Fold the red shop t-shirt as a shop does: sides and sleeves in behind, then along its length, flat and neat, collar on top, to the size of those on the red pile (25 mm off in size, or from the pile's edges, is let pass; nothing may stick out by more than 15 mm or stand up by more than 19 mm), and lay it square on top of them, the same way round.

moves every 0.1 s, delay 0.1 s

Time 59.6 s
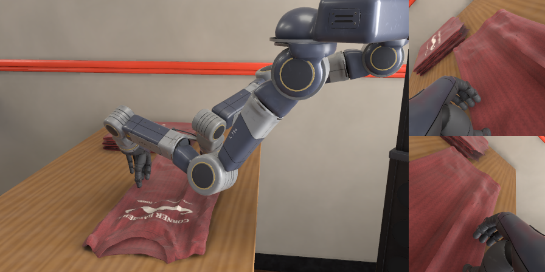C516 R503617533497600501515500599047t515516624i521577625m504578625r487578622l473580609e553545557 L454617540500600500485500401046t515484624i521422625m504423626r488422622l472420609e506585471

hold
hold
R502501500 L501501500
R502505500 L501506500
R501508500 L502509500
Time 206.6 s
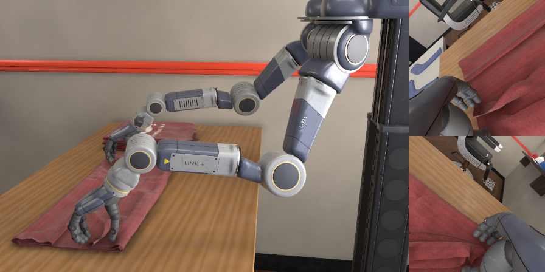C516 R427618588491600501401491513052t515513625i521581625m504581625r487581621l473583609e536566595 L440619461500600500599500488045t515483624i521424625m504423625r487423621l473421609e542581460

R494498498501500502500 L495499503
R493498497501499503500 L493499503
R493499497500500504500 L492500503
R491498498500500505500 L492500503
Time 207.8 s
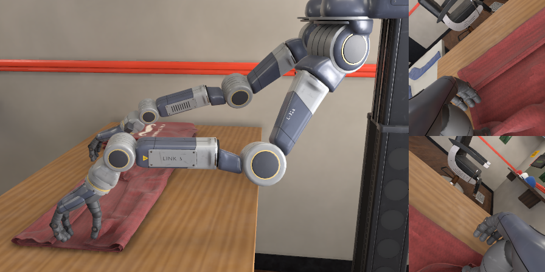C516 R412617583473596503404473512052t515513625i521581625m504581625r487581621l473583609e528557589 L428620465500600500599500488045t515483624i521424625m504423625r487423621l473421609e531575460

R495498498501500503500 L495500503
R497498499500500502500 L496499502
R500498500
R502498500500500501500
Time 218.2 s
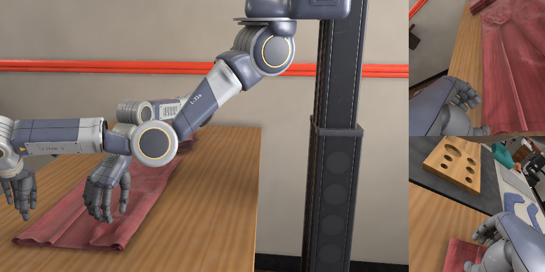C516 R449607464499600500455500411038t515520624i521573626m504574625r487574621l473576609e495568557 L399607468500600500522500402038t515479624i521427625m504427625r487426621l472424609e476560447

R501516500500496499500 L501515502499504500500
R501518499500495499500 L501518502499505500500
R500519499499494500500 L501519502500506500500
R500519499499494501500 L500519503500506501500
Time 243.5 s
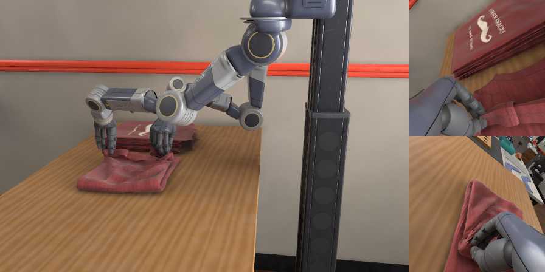C516 R468613595500600500464500407000t515547621i520559626m504556625r487552622l472554609e545590631 L418614602500600500512500401002t514466625i520450626m505448626r487452622l472451609e482561533

R501502500t500472504i501518500m500519501r500527501l500524501 L501501500t501514500i501478501m499475501r499473501l499472501
R501502500t499466504i500519500m500523500r501521500l501524499 L501501500t502522500i503475500m500479500r500473500l501473499
R501502500t499471502i500519500m500517500r501511499 L501501500t501525501i502479499m500485499r501485498
R502502500t500487500i500508500r500506499l501507499 L501501500t500512500i501488499m500492499r501493498l502492498
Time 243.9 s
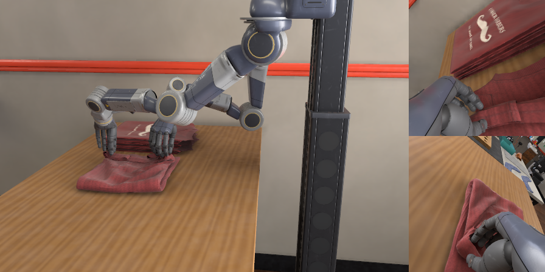C516 R468614596500600500464500407041t515520625i521575626m504576625r488576623l472579610e545590630 L418614602500600500512500401038t515480625i521428626m504426626r486424623l471423610e482561534

R502502500t500497500m500502500 L502501500t500503500
R501502500 L502501500500500499500t500499500i500499500
R501502500500499500500 L501502500
R501501500
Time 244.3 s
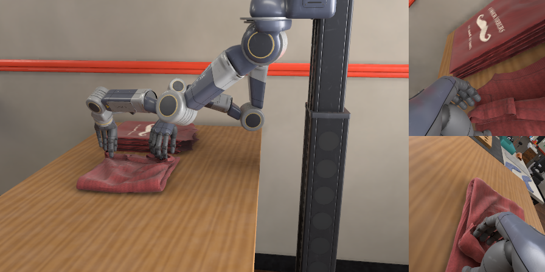C516 R469615596500600500464500407052t515513625i521580626m504581625r487581622l472583609e546590630 L418615602501600500512500401051t515486625i521421626m504421625r487420621l473418609e482560534

R501501500 L501501500
R501501500
R501501500 L502500499
L501500499
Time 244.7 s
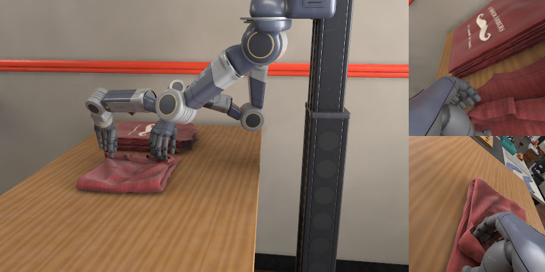C516 R469616596500600500464500407052t515513625i521580626m504581625r487581622l472583609e546590630 L418616602501600500512500401050t515486625i521421626m504421625r487420621l473418609e482560534

L501500499
hold
hold
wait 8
R501491499t500509500i500492500m500493500r500492500l500493500
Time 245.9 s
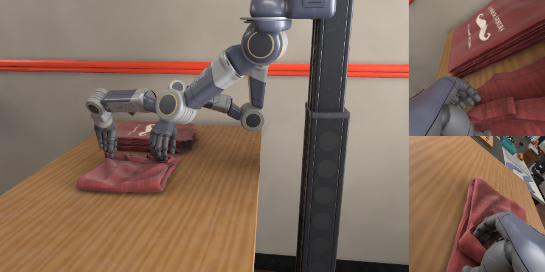C516 R469616596500600500464500407052t515513625i521580626m504581625r487581622l472583609e546590630 L418616602501600500512500401050t515486625i521421626m504421625r487420621l473418609e482560535

R501483498t500513500i500488500m500488500r500488500l500489500
R501482497500501501500t500513500i500487500m500488500r500487500l500489500
R500485494t500505500i500494500m500493500r500494500l500491500
R498492485t500504500i500495500m500495500r500496500
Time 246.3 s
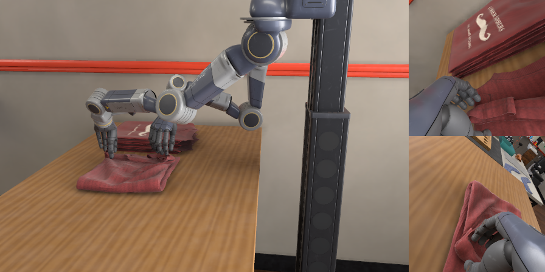C516 R468610595499600500463500407028t515526625i521568626m504569625r487568622l472571609e543590631 L418616602501600500512500401050t515486625i521421626m504421625r487420621l473418609e482560535

R496498476t500505499i500496499m500499500r500494500l500493500
R495502471t501515496i500491498m500496499r500498500l500499500
R495503471t500505499i500497500m500499500
R496508477t500497501i500502501
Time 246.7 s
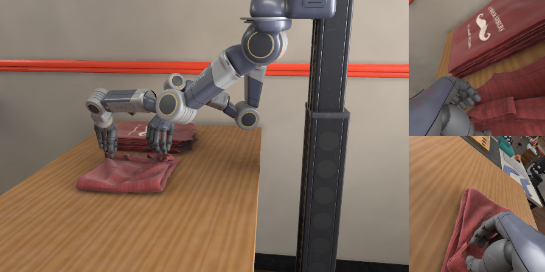C516 R466609585500600500464500407013t516535623i521561624m504565625r487564622l472566610e539589632 L418616602501600500512500401050t515486625i521421626m504421625r487420621l473418609e482560535

R498513483499500500500
R499516489i500503500
R499515493
R500509496
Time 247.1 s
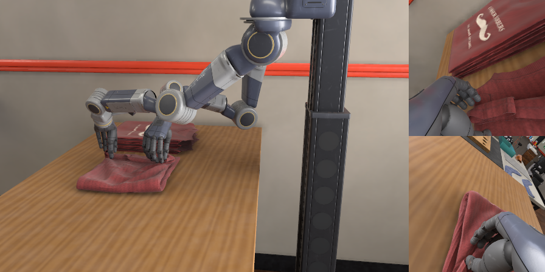C516 R465615578500600500464500407020t515529625i521564625m504565625r487565622l473567610e538589631 L418616602501600500512500401050t515486625i521421626m504421625r487420621l473418609e482560534

hold
R501500500
hold
hold
hold
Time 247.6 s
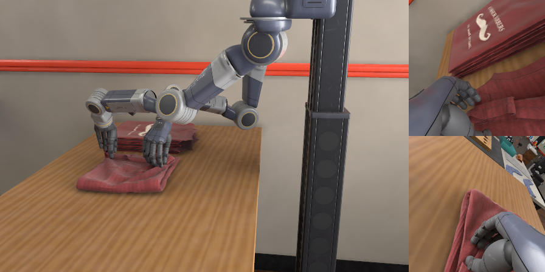C516 R465617578500600499464499407021t515529625i521565625m504565625r487565622l473567610e539589631 L418616602501600500512500401050t515486625i521421626m504421625r487420621l473418609e482560534

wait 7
R501500503 Lt500494500i500505500m500505500r500505500l500506500
R502500506
R502499508 L502500501i500505500m500505500r500505500l500506500
R502499509 L502500502t500495500i500506500m500505500r500505500l500505500
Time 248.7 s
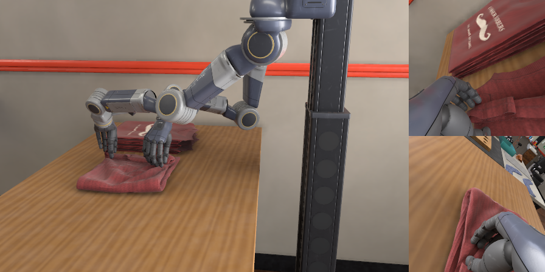C516 R465617580500600499464499407021t515529625i521565625m504565625r487565622l473567610e540589631 L418616603501600500512500401039t515481625i521426626m504426625r487426621l472425609e482560535

R502500511 L502500502t500496500m500505500
R503500513 L501499503500500501500i500503500m500501500r500506500l500505500
R503500514 L502499504t501485497i499508498m500504499r500506500l500506500
R503500514 L502500504t500499500i499500500m500501500r501500500l500499500
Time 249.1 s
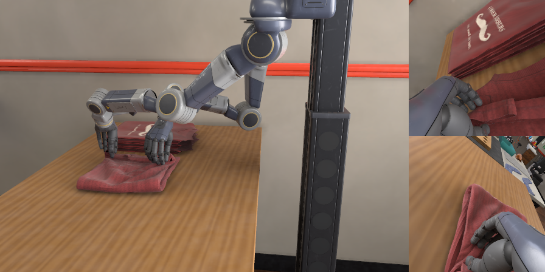C516 R466617585500600499464499407021t515529625i521565625m504565625r487565622l473567610e542590630 L418616604500600500512500401029t515475624i521432625m504429625r487432621l472430609e482560535

R503500515501499500500 L502500505i500498500r500498500
R503500516 L502500506
R504501516 L502500506l500499500
R504501516 L502500506
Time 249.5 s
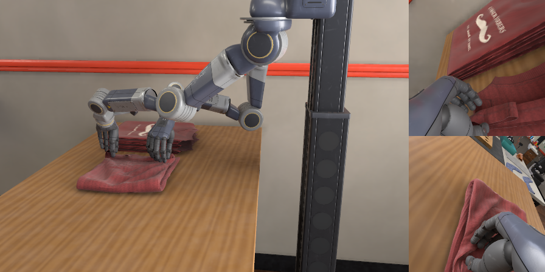C516 R467617593500600500464500407021t515529625i521565625m504565625r487565622l473567610e545590630 L418617607500600500512500401031t515476625i521430625m504430625r487430621l472427609e482559538

R503500516 L502500507
R503500516 L502500507
R504501515 L503500508
R504501515 L503501509
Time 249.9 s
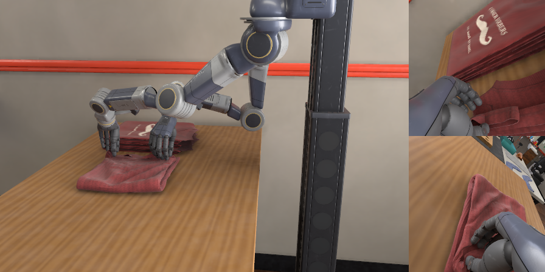C516 R468618600500600500464500407021t515529625i521565625m504565625r487565622l473567610e547590629 L419617610500600500512500401031t515476625i521430625m504430625r487430621l472427609e482557540

R503501515 L503500510
R503501515 L503500510
R504501513 L503501510
R504501512 L502500510
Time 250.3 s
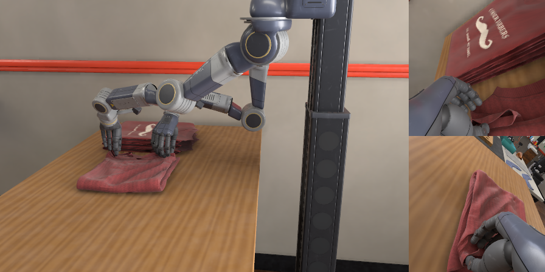C516 R469618606500600500464500407021t515529625i521565625m504565625r487565622l473567610e548590629 L419618615500600500512500401031t515476625i521430625m504430625r487430621l472427609e481554545

R503501511 L502500509
R503501510 L502500508
R502500508 L503500507
R502500506 L503499505
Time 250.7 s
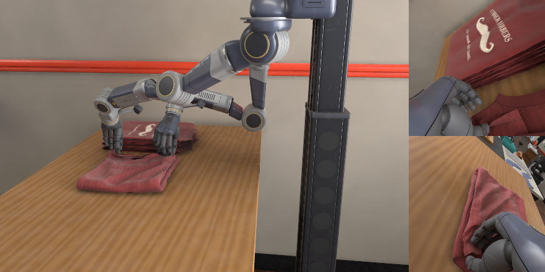C516 R470619611500600500464500407021t515529625i521565625m504565625r487565622l473567610e548591629 L420619620500600500512500401031t515476625i521430625m504430625r487430621l472427609e481548550

L503499503
R501499501
hold
hold
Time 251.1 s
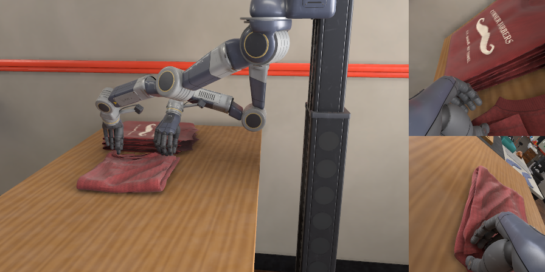C516 R470619612500600500464500407021t515529625i521565625m504565625r487565622l473567610e548590629 L420619620500600500512500401031t515476625i521430625m504430625r487430621l472427609e481547551

hold
R501500499
L502498498
R501500498 L502498497
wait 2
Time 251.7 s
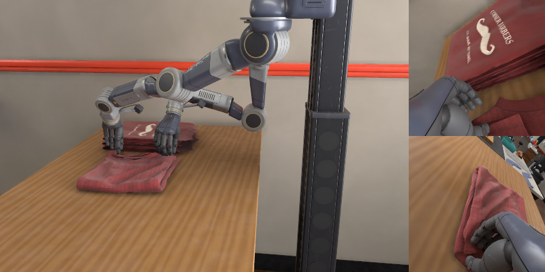C516 R470619612500600500464500407021t515529625i521565625m504565625r487565622l473567610e548591629 L420619620500600500512500401031t515476625i521430625m504430625r487430621l472427609e481548550

hold
R501492500t500496500i500504500m500503500r500504500l500504500 L502492499t500495500i500504500m500504500r500504500l500504500
R502483500t500487500i500512500m500512500r500510500l500512500 L502485499t500494500m500505500r500505500l500505500
R502478501t500485500i500515500m500515500r500511500l500514500e493498510 L503482498i500504500m500505500l500505500
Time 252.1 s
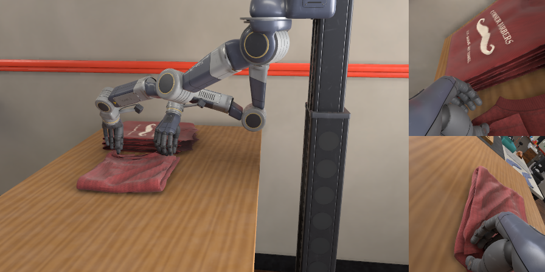C516 R470616612500600500464500407029t515525625i521569625m504569625r487570622l473572610e547590629 L420616620500600500512500401025t515473625i521433625m504433625r487433621l472431609e481550549

R502476502500501500500i500511500m500511500r500511500l500511499 L504482497t500499500i500501500m500501500r500505500l500506500
R503476504500504500500 L504486496t500491497i500504499m500502499r500505500l500505500
R505477507500506500500l500502500 L506492493501500500500t500499500i500502500m500501500r500501500l501500500
R507478515500510500500 L508496482t500494499i500503500m500502500l500498500
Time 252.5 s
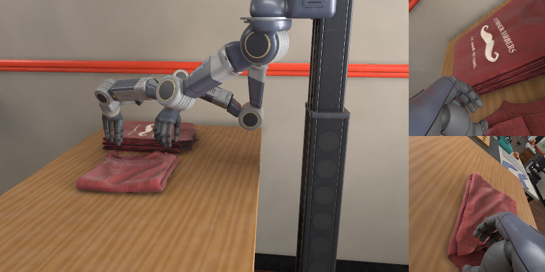C516 R472605614499600500460500409051t515514625i521580625m504580625r487580622l473583609e546590632 L421610619500600500512500401015t515466623i521436625m504436625r487438621l472436609e482555544

R508479523500513499500 L511498469t501489497i500505499m500503499r500498500l500498500e506526469
R510482530500514499500 L513498461t500503500i500500501m500500501e509527464
R510484534500514500500 L513499458i500498501m500499501
R509488533500514500500 L512499464
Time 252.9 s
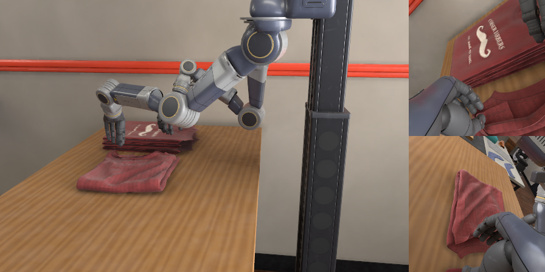C516 R475598625500600500444500417052t515513625i521580625m504580625r487580622l473583609e547590632 L426609606499600501512501401011t516464623i521438625m504437625r487436621l472434609e486567529

R507491530500514500500 L510500472t500504501i500499500
R505494527500513500500 L507505479t500501501
R503497523501512500500 L505509485
R501498520501511499500 L504512489
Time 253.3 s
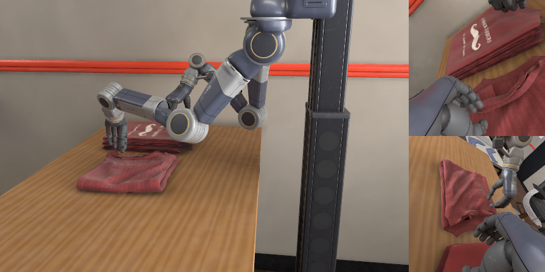C516 R477595638500600499428499431052t515513625i521580625m504580625r487580622l473583609e548590632 L429611594500600501512501401019t515470624i521436626m504437626r487436621l472434609e491573523

R501498517500510500500 L504513491
R500498514500508500500 L503513494
R500499510500506500500 L502510497
R501499506501504500500 L502505498
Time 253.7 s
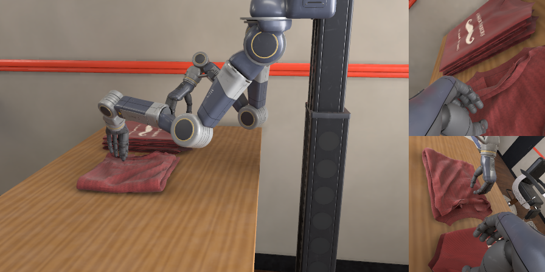C516 R477594645500600500419500441052t515513625i521580625m504580625r487580622l473583609e547590633 L430617591500600501512501401018t515470625i521436626m504437626r487436621l472434609e493575521

hold
R501499499500500500500 L501500499
hold
hold
hold
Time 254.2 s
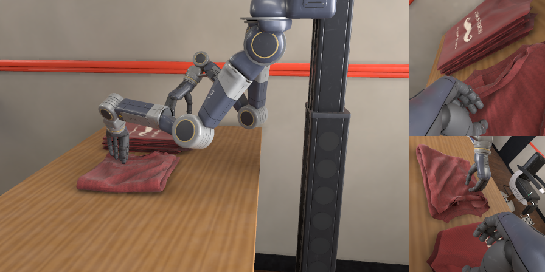C516 R477594646500600500418500443052t515513625i521580625m504580625r487580622l473583609e547590633 L430618591500600501512501401018t515470625i521436626m504437626r487436621l472434609e494575521

L500499500
L500499501
hold
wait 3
R500500502500503500500 L501500502
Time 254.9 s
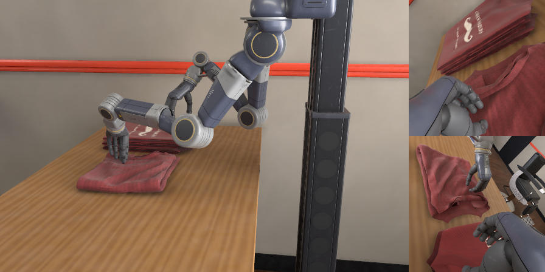C516 R477594646500600500418500443052t515513625i521580625m504580625r487580622l473583609e547590633 L430618591500600500512500401018t515470625i521436626m504437626r487436621l472434609e493575522

R500500504500506500500 L502500505
R500499506500507500500 L502500507
R501499508500508500500 L502499508
R500499509501510500500 L502499509
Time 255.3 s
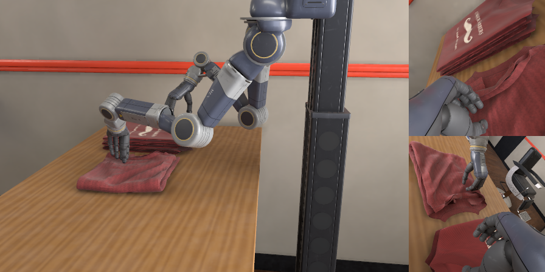C516 R477594648500600500413500450052t515513625i521580625m504580625r487580622l473583609e548590632 L431618594500600501512501401018t515470625i521436626m504437626r487436621l472434609e493574523

R500499509500512501500 L502500510
R500499509500512501500 L502500511
R499500509500513500500 L503500512
R499500509500513500500 L503500512499500500500
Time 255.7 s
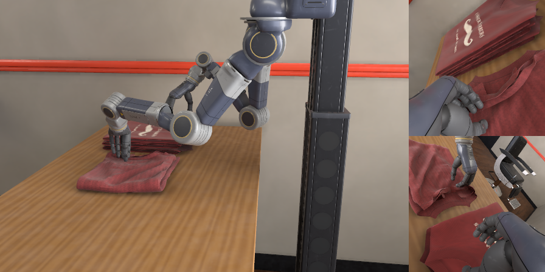C516 R476594653500600500406500467052t515513625i521580625m504580625r487580622l473583609e549590631 L431618599500600500512500401018t515470625i521436626m504437626r487436621l472434609e492573526

R499499508501514500500 L503500512
R499499507501514500500 L503500513
R498499506500514500500 L502501513
R498499506500514500500 L502500514
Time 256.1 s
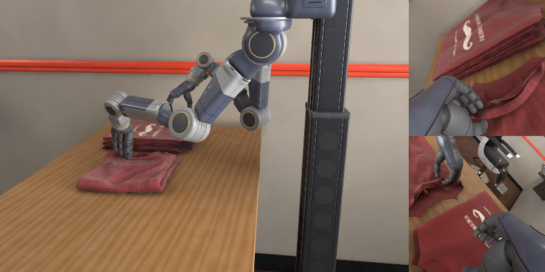C516 R476594657500600500401500487052t515513625i521580625m504580625r487580622l473583609e550591629 L432619605500600499512499401018t515470625i521436626m504437626r487436621l472434609e491571530

R498499506500514500500 L502500513
R498499505500514500500 L503500512
R498499504500513500500 L503500512
R498499504501512501500 L502500511
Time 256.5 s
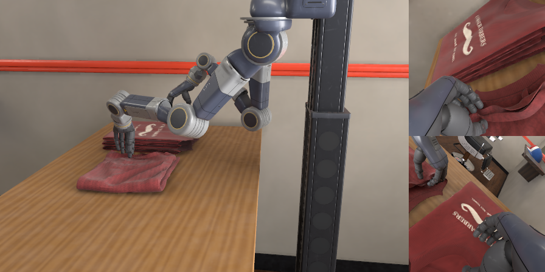C516 R474594660500600500400500509052t515513625i521580625m504580625r487580622l473583609e550591628 L433619611500600499512499401018t515470625i521436626m504437626r487436621l472434609e490569533

R499500503501511500500 L501500510
R499500502500510500500 L502501509
R498499502500509500500 L501500508
R498499501500508500500 L501500507
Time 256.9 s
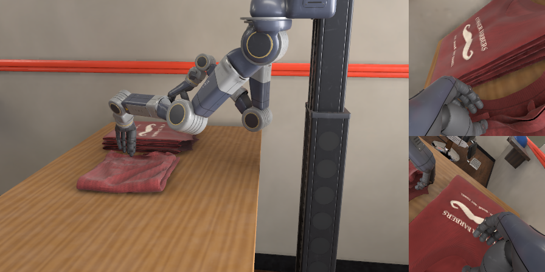C516 R473594661500600500403500525052t515513625i521580625m504580625r487580622l473583609e551591627 L433620615500600499512499401018t515470625i521436626m504437626r487436621l472434609e489567537

R499499500500507500500 L501500506
hold
hold
hold
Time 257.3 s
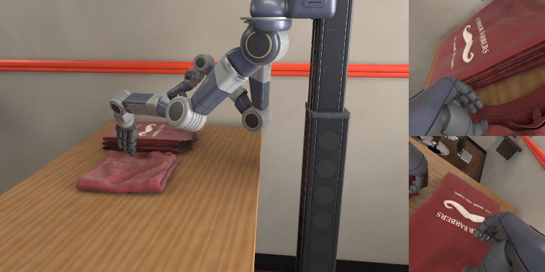C516 R473594662500600500406500533052t515513625i521580625m504580625r487580622l473583609e551591627 L433620618500600499512499401019t515470625i521436626m504437626r487436621l472434609e488566538

hold
L502497499
L502489500
L503480501
L505478500
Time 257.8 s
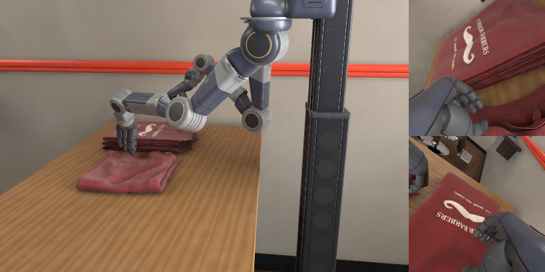C516 R473594662500600500406500533052t515513625i521580625m504580625r487580622l473583609e551591627 L434616618500600500512500401019t515470625i521436626m504437626r487436621l472434609e488566538

L507482497501500500500
L512489489
L518494480
L524497471
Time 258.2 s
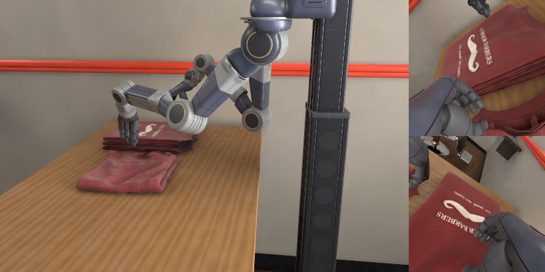C516 R473594662500600500406500533052t515513625i521580625m504580625r487580622l473583609e551591627 L437611615500600500512500401019t515470625i521436626m504437626r487436621l472434609e491571532

L528498465500500500500
L527499464
L525501468e523517477
L521507475
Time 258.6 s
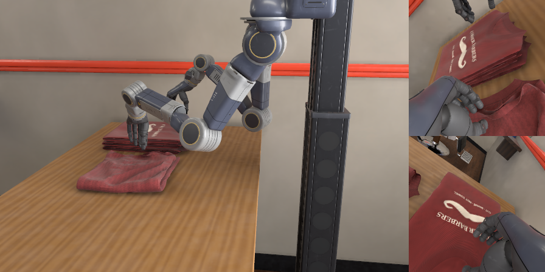C516 R473594662500600500406500533052t515513625i521580625m504580625r487580622l473583609e551591627 L450610599499600501512501401019t515470625i521436626m504437626r487436621l472434609e503581521

L516513481
L512516487
L508517491
L505510495
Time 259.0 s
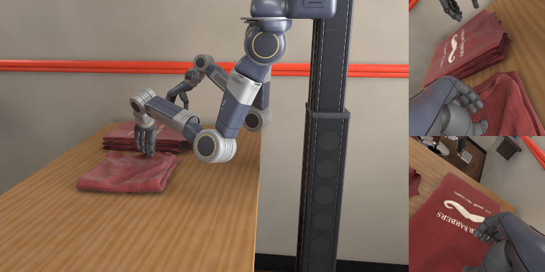C516 R473594662500600500406500533052t515513625i521580625m504580625r487580622l473583609e551591627 L455616594500600501512501401019t515470625i521436626m504437626r487436621l472434609e511585517

L502503498
hold
hold
L501500503
L502500506
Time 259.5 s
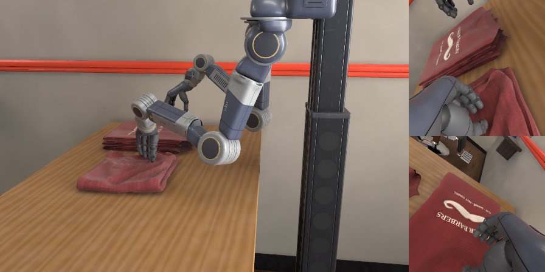C516 R473594662500600500406500533052t515513625i521580625m504580625r487580622l473583609e551591627 L455618593500600500512500401019t515470625i521436626m504437626r487436621l472434609e511585517

L502500508
L502500510
L503500511
L503500512
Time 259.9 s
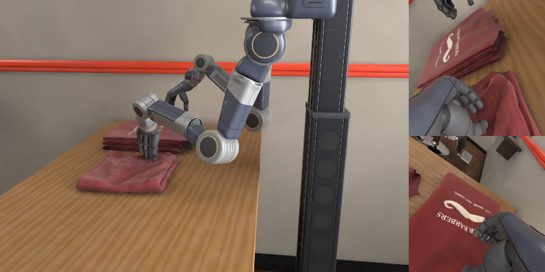C516 R473594662500600500406500533052t515513625i521580625m504580625r487580622l473583609e551591627 L456618598500600500512500401018t515470625i521436626m504437626r487436621l472434609e509585519

L503501514
L503501515
L503501515
L503501515
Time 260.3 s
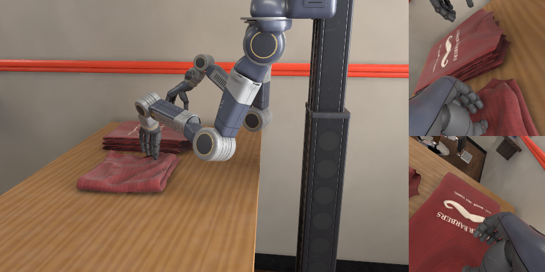C516 R473594662500600500406500533052t515513625i521580625m504580625r487580622l473583609e551591627 L457618604500600500512500401018t515470625i521436626m504437626r487436621l472434609e507583522

L503501514
L503501514500500500500
L503501514
L504501513
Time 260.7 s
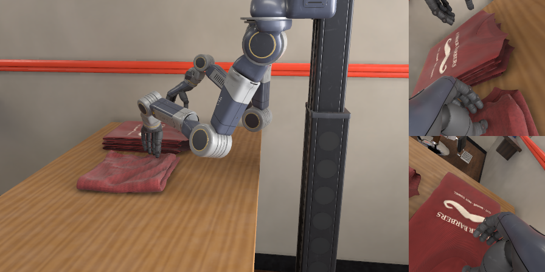C516 R473594662500600500406500533052t515513625i521580625m504580625r487580622l473583609e551591627 L458619610500600500512500401019t515470625i521436626m504437626r487436621l472434609e505582525

L503500511
L502501510
L502501508
L502500507
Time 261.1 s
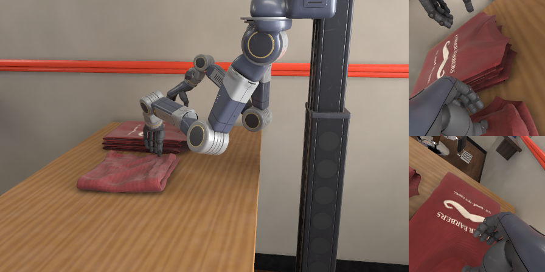C516 R473594662500600500406500533052t515513625i521580625m504580625r487580622l473583609e551591627 L459620616500600500512500401019t515470625i521436626m504437626r487436621l472434609e503581528

hold
hold
hold
hold
hold
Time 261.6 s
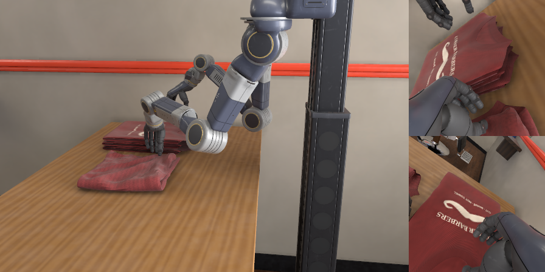C516 R473594662500600500406500533052t515513625i521580625m504580625r487580622l473583609e551591627 L459620617500600500512500401019t515470625i521436626m504437626r487436621l472434609e503580528

hold
L500490501500501500500t500508499i500493500m500492500r500492500l500492500
L499480502500502500500t500519499i500484500m500486500r501489500l500487500
L496474502500503501500i500485500m500486500r500485500l501488500
L493473501500503501500t500510500m500490500l501492500
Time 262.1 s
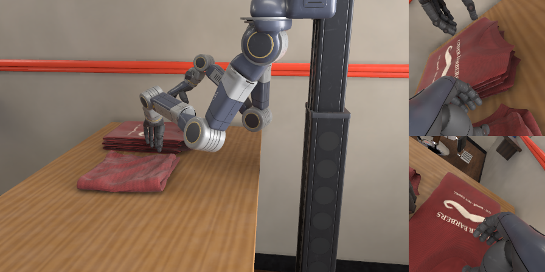C516 R473594662500600500406500533052t515513625i521580625m504580625r487580622l473583609e551591627 L458613618500600500509500400046t515485624i521423626m504424626r488425622l472422609e500578529

L488473499500504500500t500502501l500495500
L483474496500506500500r500498500
L477475492500506500500t500499500
L472476490500506500500l500499500
